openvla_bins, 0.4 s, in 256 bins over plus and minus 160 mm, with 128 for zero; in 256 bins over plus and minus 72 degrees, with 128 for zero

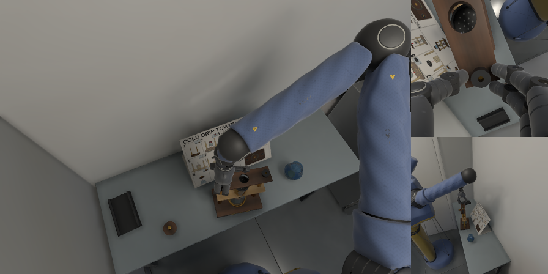R 67 171 1020, 1 46 89, -15 88 -46, 33, tips 0 -29 176, 15 27 178, -15 27 178. Base. Camera 1342, -1 -46 -89

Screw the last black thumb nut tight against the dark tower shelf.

127 128 128 127 95 65 56 128 128 128 128 128 128 128 128 128 128 128 128
